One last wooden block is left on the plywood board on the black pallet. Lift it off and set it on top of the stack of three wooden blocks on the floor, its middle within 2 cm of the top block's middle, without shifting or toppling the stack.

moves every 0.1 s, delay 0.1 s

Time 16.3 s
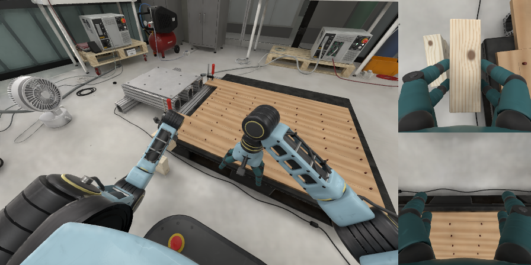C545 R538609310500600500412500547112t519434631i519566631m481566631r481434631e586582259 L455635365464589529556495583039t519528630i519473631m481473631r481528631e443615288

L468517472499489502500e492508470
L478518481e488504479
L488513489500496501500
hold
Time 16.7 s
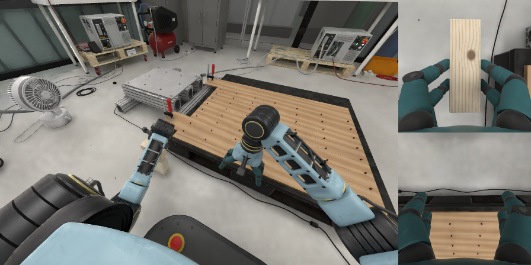C545 R538609310500600500412500547112t519434631i519566631m481566631r481434631e586582259 L445640356460589524546496589039t519528630i519473631m481473631r481528631e442618276

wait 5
L500498500
hold
hold
L500503499500500501500
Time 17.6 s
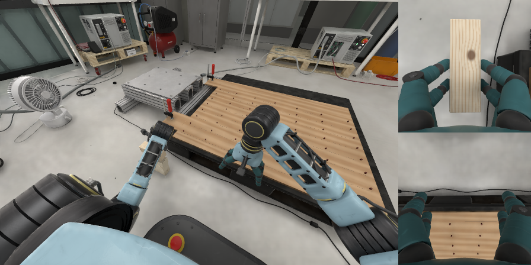C545 R538609310500600500412500547112t519434631i519566631m481566631r481434631e586582259 L444642355460588524545496589039t519528630i519473631m481473631r481528631e441619275

L499509499
L500512499500501501500e495500496
L500512499e492500497
L500510499e493499498
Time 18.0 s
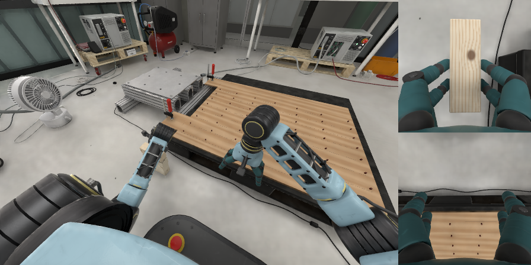C545 R538609310500600500412500547112t519434631i519566631m481566631r481434631e586582259 L444644355459588524545497589039t519528630i519473631m481473631r481528631e441619274

L500507500501500501500
L500504500
hold
L500501499500500500500
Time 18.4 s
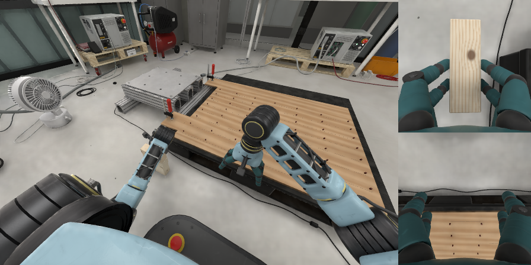C545 R538609311500600500412500547112t519434631i519566631m481566631r481434631e586582259 L444647355458588525545496589039t519528630i519473631m481473631r481528631e439619274

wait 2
Lt500489497i500519494m500518495r500482495
L500502500t500496500i500506499m500506499r500494499
Lt500501500i500499500m500499500r500501500
Lt500503500i500497500m500497500r500503500
Lt500505500i500495500m500495500r500505500
Lt500508500i500491500m500491500r500508500
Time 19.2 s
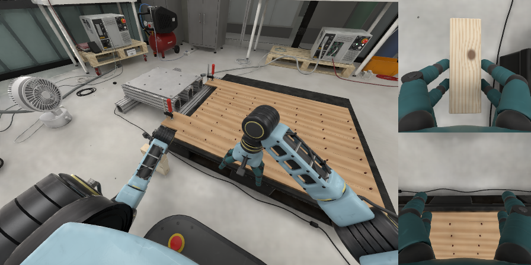C545 R538609310500600500412500547112t519434631i519566631m481566631r481434631e586582259 L444647355458588524545497589044t519531630i519471631m481470631r481530631e439619274

Lt500506500m500493500
Li500495500r500504500
L500497500t500504500i500494500m500494500r500506500
L500489500t500516500i500484500m500484500r500516500e505501502
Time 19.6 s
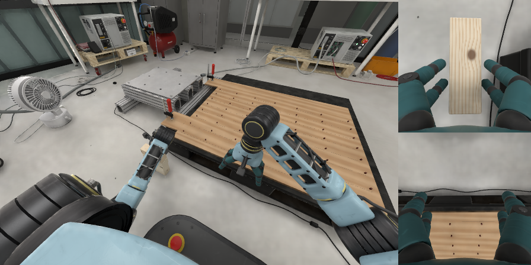C545 R538609310500600500412500547112t519434631i519566631m481566631r481434631e586582259 L444647355458588524545497589058t519537630i519463631m481463631r481537631e439619273

L500478500i500484500
L500464501t500512500m500488500r500512500
L499454504t500504500i500494500e516498516
L499450510e526497524
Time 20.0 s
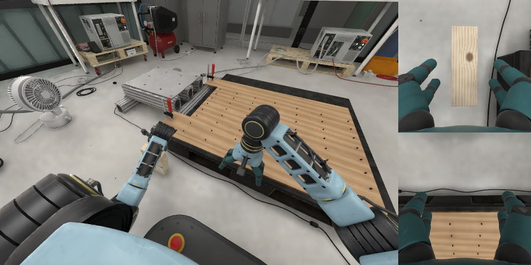C545 R538609310500600500412500547112t519434631i519566631m481566631r481434631e586582259 L444640355459588525545496589088t519553631i519448631m481449631r481551631e440619275

L499451516e539495528
L500457519e543493528
L500465517e540491524
L500477511e527493516
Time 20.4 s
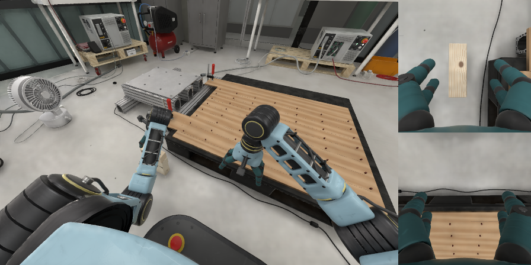C545 R538609310500600500412500547112t519434631i519566631m481566631r481434631e586582259 L443625360459588524545496589090t519553631i519447631m481447631r481552631e450617283

hold
hold
hold
hold
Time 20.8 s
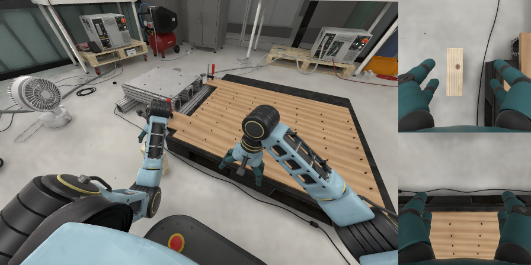C545 R538608310500600500412500547112t519434631i519566631m481566631r481434631e586582259 L443621362459588524545497589090t519553631i519447631m481447631r481552631e457615287

hold
hold
hold
hold
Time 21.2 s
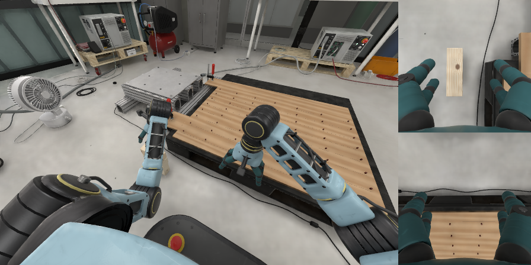C545 R538608310500600500412500547112t519434631i519566631m481566631r481434631e586582259 L443621362459588524545497589090t519553631i519447631m481447631r481552631e457615287

hold
hold
hold
hold
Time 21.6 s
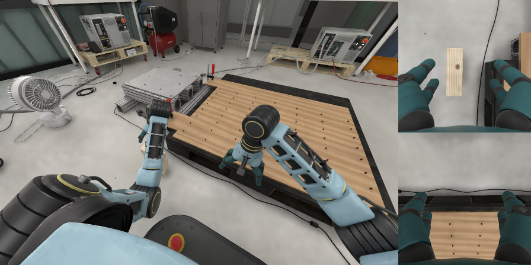C545 R538608310500600500412500547112t519434631i519566631m481566631r481434631e586582259 L443621362459588524545497589090t519553631i519447631m481447631r481552631e457616287

done
